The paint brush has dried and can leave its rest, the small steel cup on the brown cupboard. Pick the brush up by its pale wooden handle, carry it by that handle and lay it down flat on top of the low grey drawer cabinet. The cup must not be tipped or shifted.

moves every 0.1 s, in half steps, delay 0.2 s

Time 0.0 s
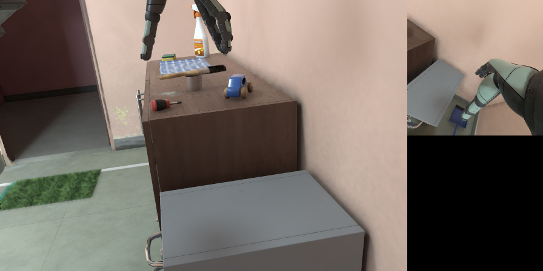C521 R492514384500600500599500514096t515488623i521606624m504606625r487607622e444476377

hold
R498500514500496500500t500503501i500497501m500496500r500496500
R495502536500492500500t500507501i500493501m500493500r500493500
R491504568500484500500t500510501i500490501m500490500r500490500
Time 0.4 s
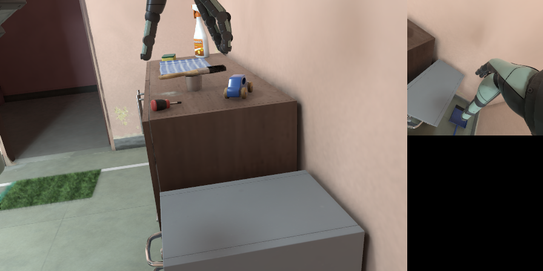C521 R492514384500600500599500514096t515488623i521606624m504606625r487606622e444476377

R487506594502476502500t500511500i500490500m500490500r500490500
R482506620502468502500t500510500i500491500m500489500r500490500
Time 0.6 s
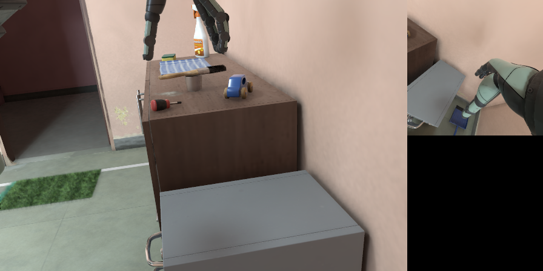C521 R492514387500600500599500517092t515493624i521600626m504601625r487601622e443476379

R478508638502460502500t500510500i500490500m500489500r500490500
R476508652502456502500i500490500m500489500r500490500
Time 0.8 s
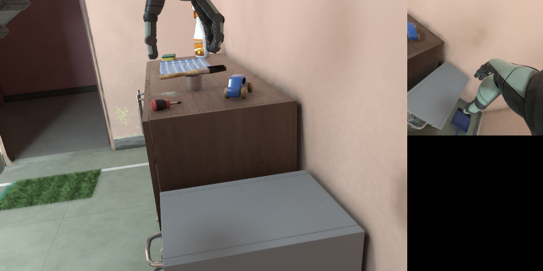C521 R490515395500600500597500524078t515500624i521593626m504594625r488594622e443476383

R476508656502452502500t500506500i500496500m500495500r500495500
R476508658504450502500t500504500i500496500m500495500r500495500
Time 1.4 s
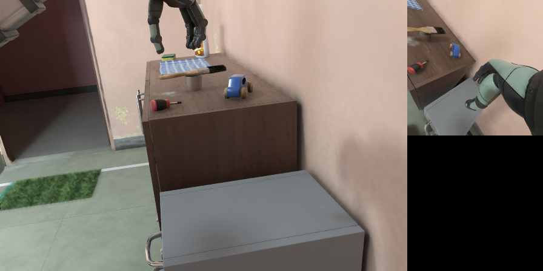C521 R484517433498600500581502559054t515512624i521581626m504581625r488581622e444478405

R475510660504444502500t500499500m500500501
R476512658504444502500m500501500
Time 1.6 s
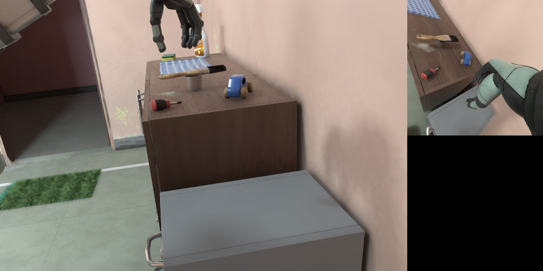C521 R482518446497600500571502571047t515517624i521578625m504579625r488581622e446478413

R476512658504444504500i500501500
R477516660504446504500
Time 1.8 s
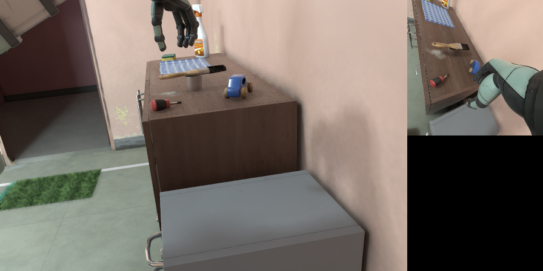C521 R480519459496600500559502581051t515514624i521579626m504580626r488581622e448478422

R477516660504446504500
R477522660504448504500
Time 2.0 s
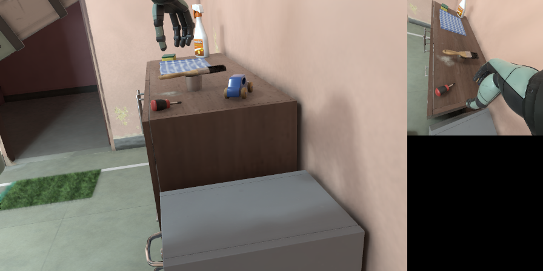C521 R478520472496600500545502589052t515514624i521580626m504580625r488581622e450479432

R478524658504448502500
R478530656504450502500
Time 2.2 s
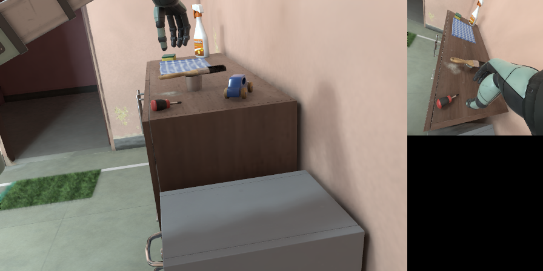C521 R476522485495600500532502595052t515514624i521580625m504580625r488581622e453479442

R478534656504452502500
R478538644502458502500
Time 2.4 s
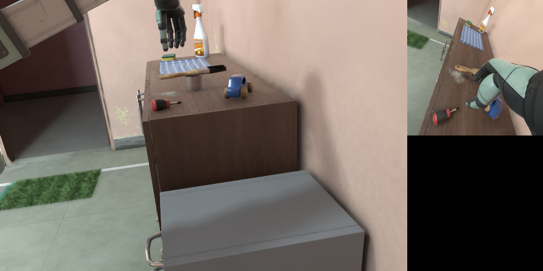C521 R474524498494600499517502598052t515514624i521580625m504580625r488581622e456481453

R480538628502464502500
R486536602502472502500
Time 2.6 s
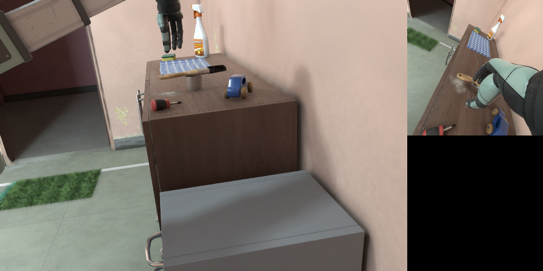C521 R472527511494600499504501600052t515514624i521580625m504580625r488581622e459483465

R489532576502478502500
R495522548502486502500
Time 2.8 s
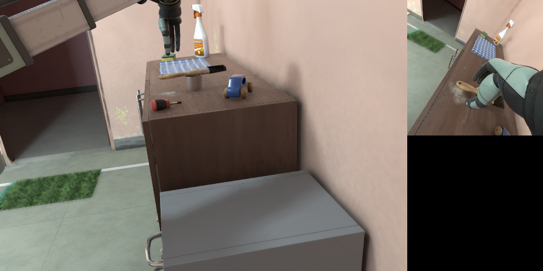C521 R470530521493600498494501600052t515514624i521580625m504580625r488581622e461485476

R496512526
hold
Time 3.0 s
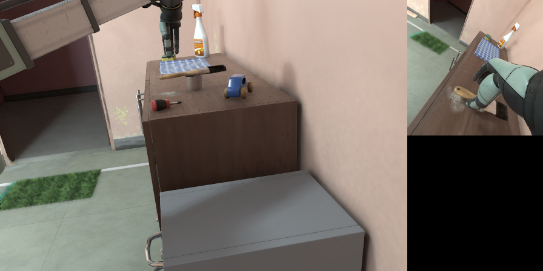C521 R469533528493600498488501599052t515514624i521580625m504580625r488581622e463487483

hold
hold
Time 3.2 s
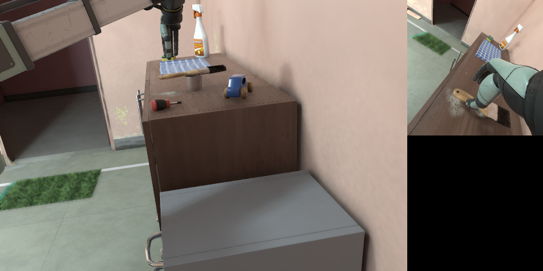C521 R469534530493600498486500599052t515514624i521580625m504580625r488581622e463489486

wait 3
R504496496
hold
hold
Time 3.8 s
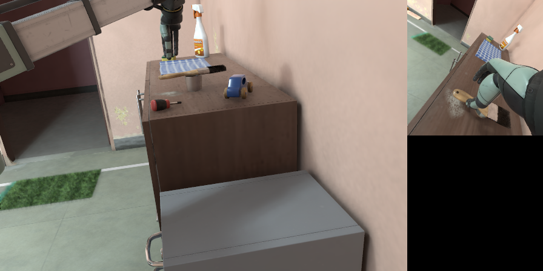C521 R469534530493600499486500599052t515514624i521580625m504580625r488581622e463489486

hold
R500500498
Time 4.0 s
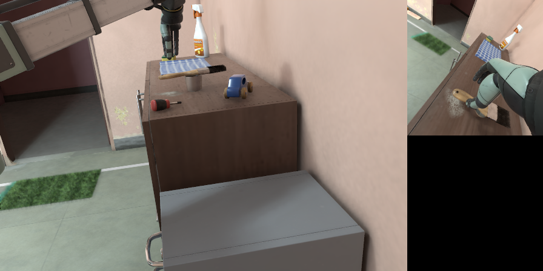C521 R469534530493600499486500599052t515514624i521580625m504580625r488581622e463489486

R500512498t500503500i500496500m500497500r500496500
R500530498t500506500i500497500m500499500
R502550498t500501500i500499500r500499500
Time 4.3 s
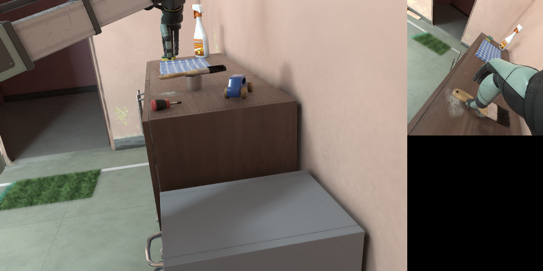C521 R469534530493600499486500599052t515514624i521580625m504580625r488581622e464489486

R502564498t500502500i500498500m500499500r500499500
R502566498t501509499i500493499m500497500
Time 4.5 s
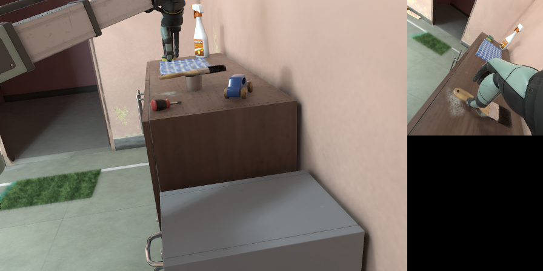C521 R469537530493600499486500599046t515517624i521577625m504578625r488578622e463490486

R500560500t500501500i500499500m500499500
R500546500t500498500m500499500
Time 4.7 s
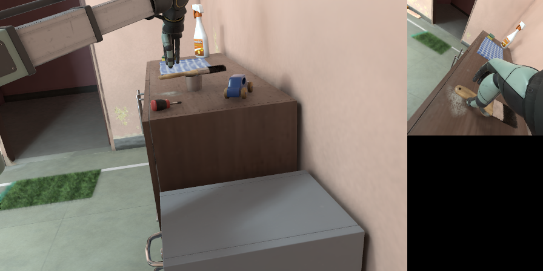C521 R469542530492600499486500599045t515517624i521576625m504578625r488578622e463495486

R500530498
R500516498
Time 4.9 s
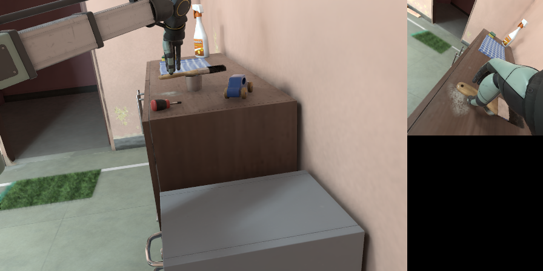C521 R469547530492600499486500599040t515521624i521574625m504577625r488577622e463500486

hold
hold
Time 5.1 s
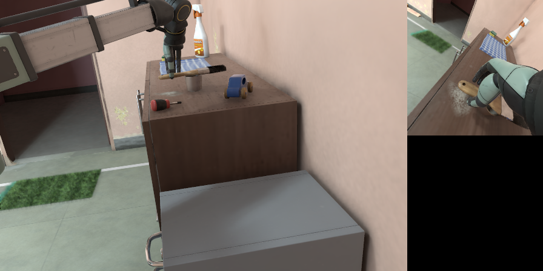C521 R469550530493600499486500599044t515518624i521576625m504577625r488577622e463502486

hold
R502498498
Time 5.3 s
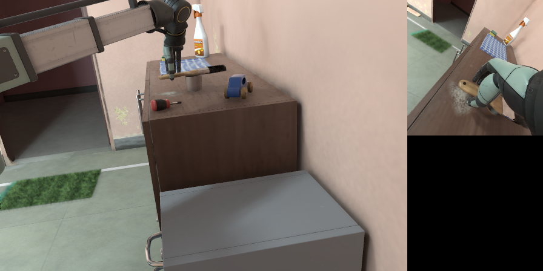C521 R469550530493600499486500599044t515518624i521576625m504576625r488577622e463503486

hold
Rt500503500i500496500m500497500r500496500
Rt500505500i500495500m500496500r500495500
Ri500495500m500496500r500495500
Rt500504500i500495500m500496500r500495500
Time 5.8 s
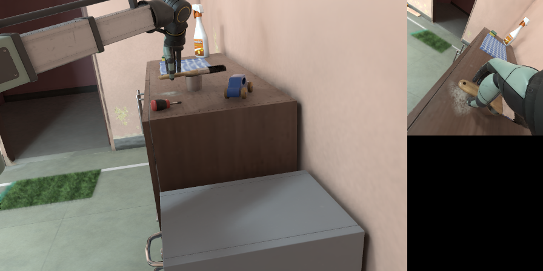C521 R469550530493600499486500599043t515518624i521575625m504576625r488576622e463503486

Rt500503500i500495500m500496500r500495500
Rt500503500i500495500m500496500r500495500
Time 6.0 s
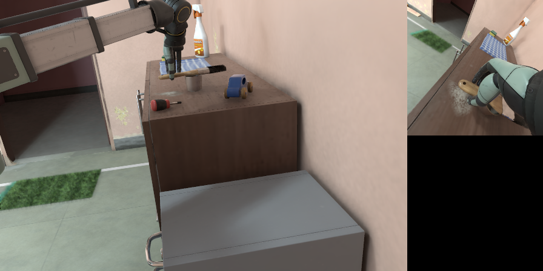C521 R469550530493600499486500599036t515521624i521571625m504573625r488573622e463503486

Rt500504500i500494500m500496500r500495500
Rt500499500i500499500m500496500r500495500
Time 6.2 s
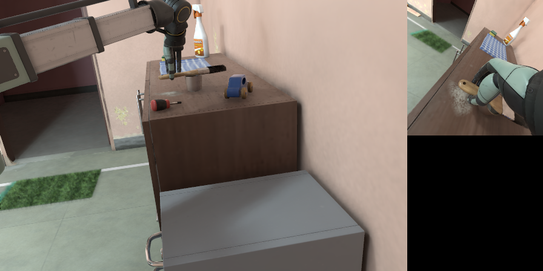C521 R469550530493600499486500599031t515523624i521568626m504570625r488569622e463503486

Rm500496500r500495500
Rm500496500r500495500
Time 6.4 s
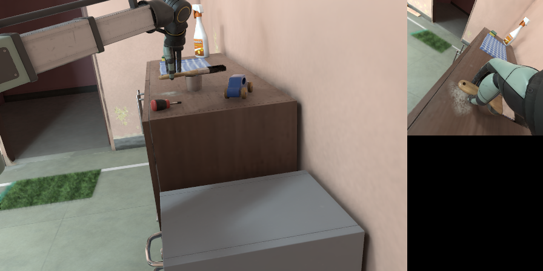C521 R469550530493600499486500599028t515524624i521566626m504568625r488566622e463503486

Rm500496501r500494500
Rm500496500r500500499
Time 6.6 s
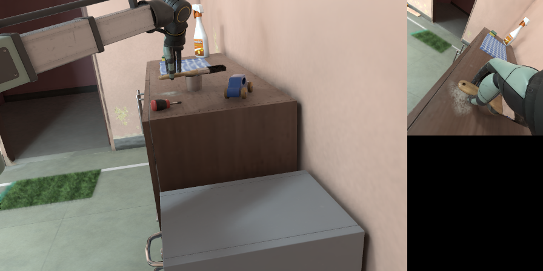C521 R469550530493600499486500599028t515523624i521566626m504565625r488563622e463503486

Rt500503500i500498500m500500499r500499499
Rt500515497i500492498m500498498r500498499
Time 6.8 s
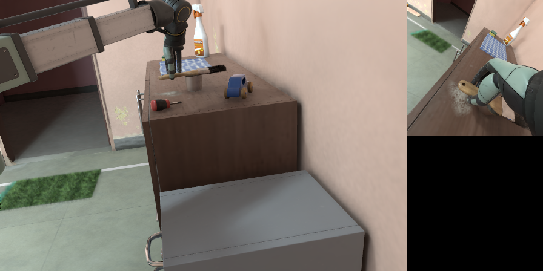C521 R469550530493600499486500599028t515522624i521566626m504563625r488561622e463503486

Rt502527492i499486495m500494497
Rt503533488i499482493m500491496r501496499
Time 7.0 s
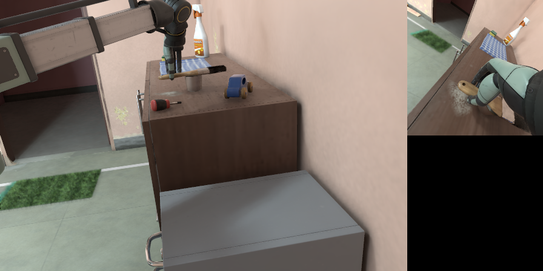C521 R469550530493600499486500599028t516522625i521566626m504562625r488561621e463503486

R500494498r501495498
R500486498t502531489i500481494m501490497
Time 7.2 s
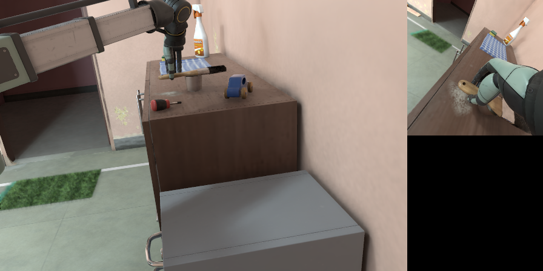C521 R469550530493600499486500599024t516524624i521565625m504563625r487560622e463503486

R500472498i500481493
R502458498
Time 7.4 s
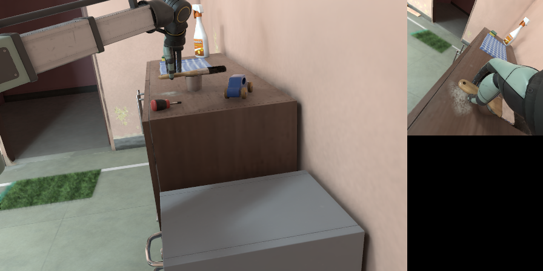C521 R469550530493600499486500599023t516526624i520565625m504562624r488560621e463503486

R504446492
R508438482
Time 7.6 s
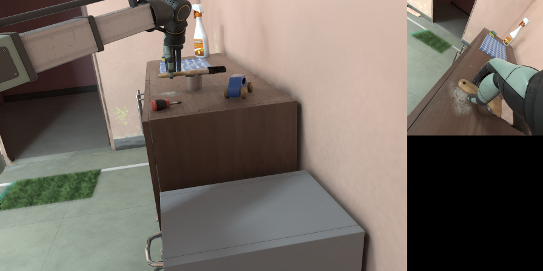C521 R469549530493600499486500599023t516525624i521564625m504562625r488560621e463502486

R512440472
R515450466
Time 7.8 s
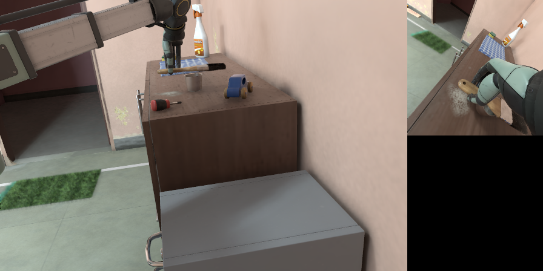C521 R469545530492600499486500599023t516525624i521564625m505562625r488560621e463499486

R514466470
R510482480
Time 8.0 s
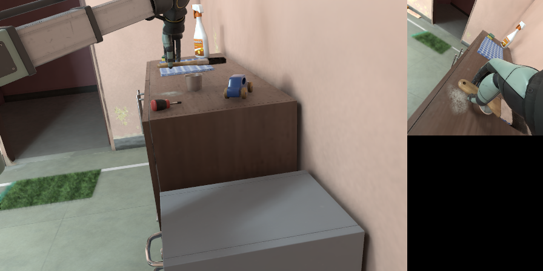C521 R470540528493600499486500599023t516525624i521564625m505562625r488560621e464494484

hold
hold
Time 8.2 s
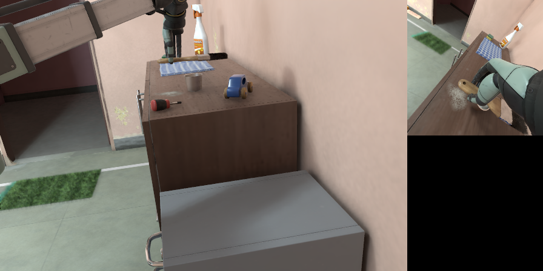C521 R471537525493600499486500599023t516525624i521564625m505562625r488560621e465491482

hold
R506498474500502500500
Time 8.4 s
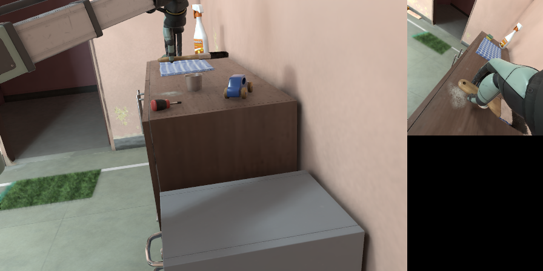C521 R472536524492600499486500599023t516525624i521564625m505562625r488560621e465491481

R513498448
R521498418500506500500
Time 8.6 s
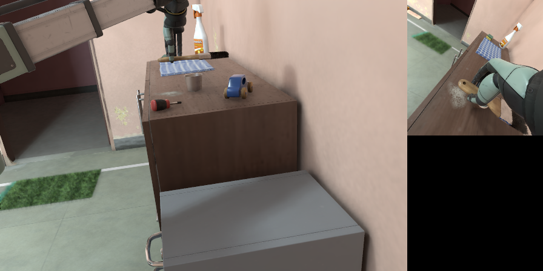C521 R472536524492600499486500599023t516525624i521564625m505562625r488560621e465491481

R526498398500506500500
R530498382500510498500
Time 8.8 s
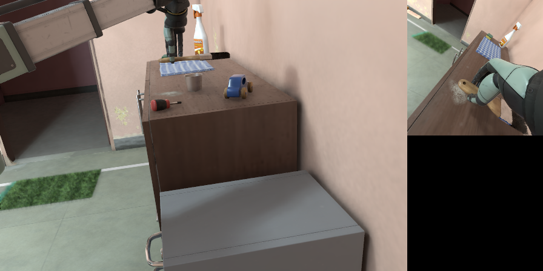C521 R473536520492600499487500599023t516525624i521564625m505562625r488560621e466491478

R534498371500510498500
R534498365500510498500
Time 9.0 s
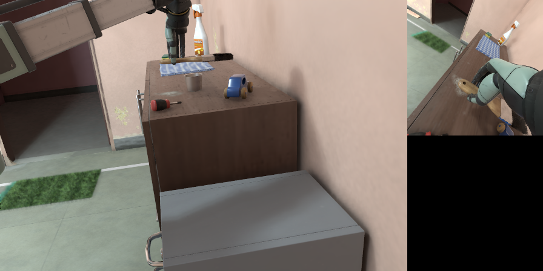C521 R475536511492600499489500599023t516525624i521564625m505562625r488560621e467491471

R536498363500510500500
R536502363500512500500t500532489i499482494m500490496
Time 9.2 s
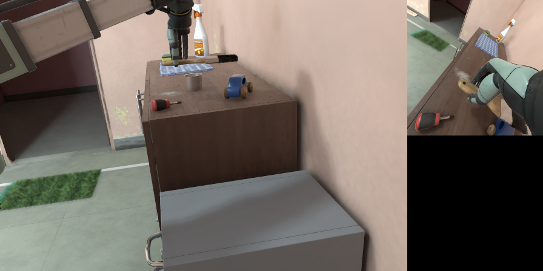C521 R478536501493600500492500600023t516525624i521564625m505562625r488560621e467491462

R536504363498512500500
R534512365498512498500
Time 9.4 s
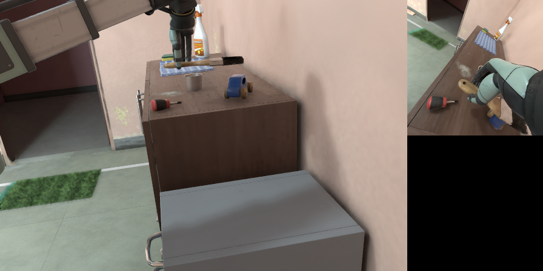C521 R481536490493600500495499600023t516525624i521564625m505562625r488560621e469492452

R534518365498512498500
R534528367498512498500
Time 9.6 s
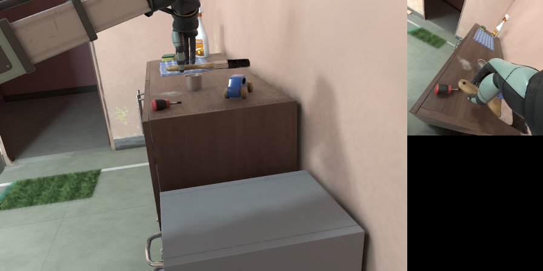C521 R483536478493600500498499600023t516525624i521564625m504562625r488560621e470492442

R534536369498512498500
R534546373498512498500
